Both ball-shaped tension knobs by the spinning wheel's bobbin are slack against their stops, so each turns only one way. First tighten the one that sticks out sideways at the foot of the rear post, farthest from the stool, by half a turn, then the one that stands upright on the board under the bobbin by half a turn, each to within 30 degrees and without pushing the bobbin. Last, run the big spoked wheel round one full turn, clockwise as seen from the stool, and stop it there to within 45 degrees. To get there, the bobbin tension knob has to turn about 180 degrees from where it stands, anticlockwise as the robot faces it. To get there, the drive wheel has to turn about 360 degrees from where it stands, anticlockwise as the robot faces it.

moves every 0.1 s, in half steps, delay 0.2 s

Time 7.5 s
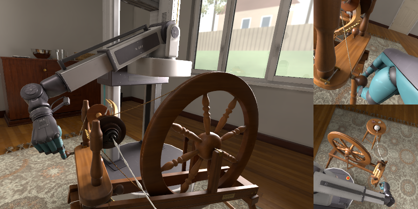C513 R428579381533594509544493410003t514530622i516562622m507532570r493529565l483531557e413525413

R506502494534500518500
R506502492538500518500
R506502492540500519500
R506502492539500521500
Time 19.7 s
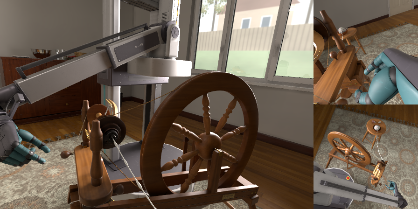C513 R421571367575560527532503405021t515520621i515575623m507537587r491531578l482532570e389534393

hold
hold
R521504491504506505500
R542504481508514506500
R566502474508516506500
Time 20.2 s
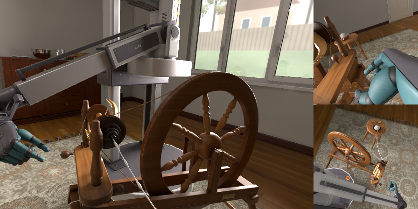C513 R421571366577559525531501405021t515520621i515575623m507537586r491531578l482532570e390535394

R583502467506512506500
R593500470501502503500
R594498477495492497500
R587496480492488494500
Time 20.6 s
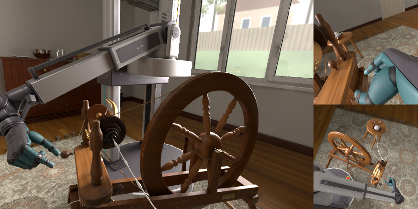C513 R436571360576561522522507403021t515520621i515575623m507537587r491531578l482532570e407532391

R572496484494488494500
R555500490496492495500
R539506495497496496500
R521506500498498499500
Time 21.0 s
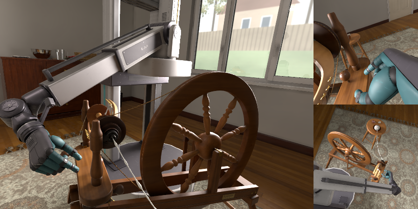C513 R451570356576560525529502404021t515520621i515575623m507537587r491531578l482532570e417533387

hold
hold
hold
hold
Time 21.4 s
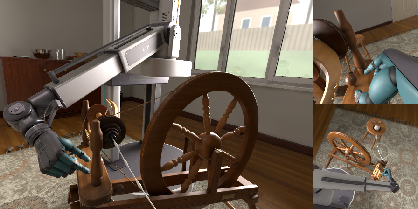C513 R456570356576559526531501405021t515520621i515575623m507537587r491531578l482532570e421534386

R516498508
R531496519
R533496519
R526500516
R513502514
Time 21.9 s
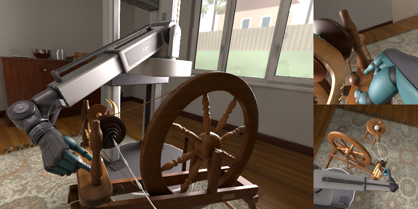C513 R459570358576559526531501405021t515520621i515575623m507537587r491531578l482532570e424533388

R505504516
R497502514
R492502511
R489502508i501495500
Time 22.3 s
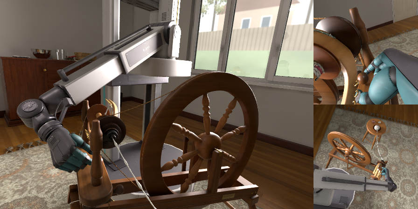C513 R461569361577559525531500405022t515520621i514578623m507537587r491531578l482532570e426533391

R488502505i501492500
R489502503i501490500
R490502506i501488500
R492502507i501486500
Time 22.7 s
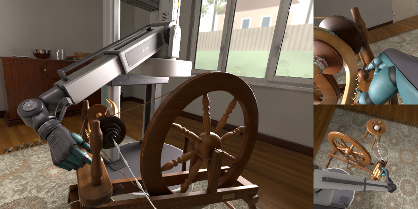C513 R460569362577559525531500405025t515520621i515583623m507537587r491531578l482532570e424533392

R494502508i501485499
R497502510i501483499
R500504513i502483499
R503504515i502483499
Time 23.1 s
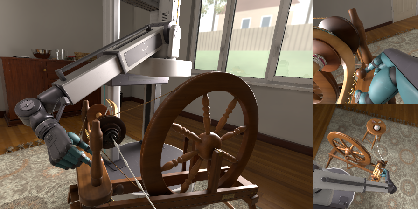C513 R457569363577559525531500405024t515520621i514581623m507537587r491531578l482532570e423533393

R506504514i503483499
R510504515i503483499
R510504515i503481498
R499504515i504479498
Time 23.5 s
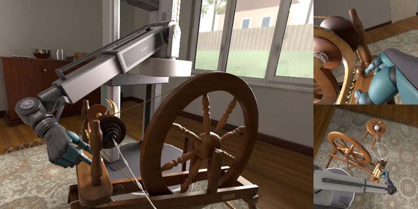C513 R456569365577559524530500405023t515520621i513580623m507537587r491531578l482532570e422532395

R485504510i504478498
R486502488i504481498
R491502461i499506501
R502502454i498514502
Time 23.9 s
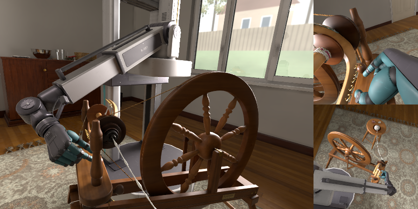C513 R455569366577559525530501405014t515520621i517561621m507537587r491531578l482532570e420533395

R510502460i498514502
R510502476
R507502488
R503502495
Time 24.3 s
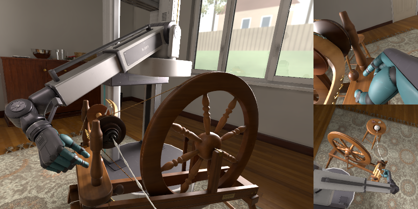C513 R455569358577559526532501405020t515520622i515573623m507537587r491531578l482532570e420533387

hold
R503502499
hold
R504502500
R520500506
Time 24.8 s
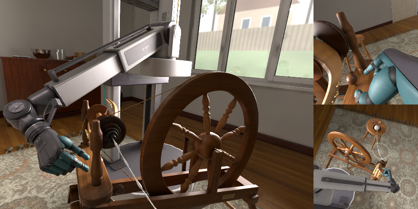C513 R455569357577559526531501405021t515520621i515575623m507537587r491531578l482532570e420533387

R533500511
R535500514
R527502514
R513502514
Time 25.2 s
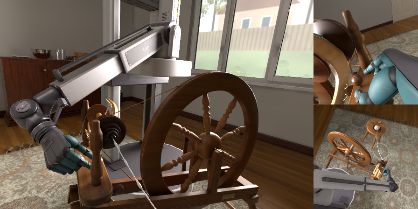C513 R461569359576559526531501405021t515520621i515575623m507537587r491531578l482532570e425533389

R503504515
R496504516
R491504513
R487502507
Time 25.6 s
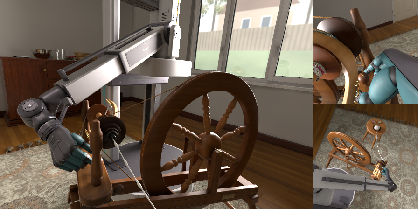C513 R461569361577559525531500405023t515520621i515578623m507537587r491531578l482532570e426533391

R488502505i500493500
R488502505i500491499
R490502506i500489499
R492502507i500487499
